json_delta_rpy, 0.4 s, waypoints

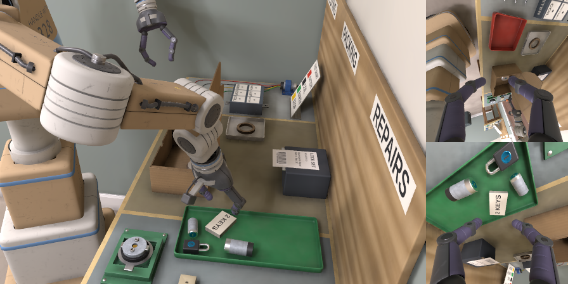R 420 -342 880, 26 21 -94, -60 80 1, 55, tips 0 -36 146, 0 35 146. L 380 191 1010, 14 -50 -85, 92 -24 30, 40, tips 0 29 146, 0 -28 146. Base. Camera 227 -957 1463, 22 80 -55, 96 -26 1

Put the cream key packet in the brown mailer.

{"right": {"position": {"x": 1.9, "y": -0.5, "z": -14.0}, "rotation": {"roll": -0.2, "pitch": -0.5, "yaw": -0.1}, "grip": 0.44, "thumb": {"thumb_x": 0.0, "thumb_y": -0.3, "thumb_z": 0.0}, "index": {"index_x": 0.0, "index_y": 0.5, "index_z": 0.0}}, "left": {"position": {"x": -1.9, "y": 0.5, "z": 0.0}, "rotation": {"roll": 0.0, "pitch": -0.1, "yaw": 0.5}, "grip": 0.33, "thumb": {"thumb_x": 0.0, "thumb_y": -0.2, "thumb_z": 0.0}, "index": {"index_x": 0.0, "index_y": -0.1, "index_z": -0.1}}, "base": {"forward": 0.1, "left": 0.0, "turn_left": 0.0}}
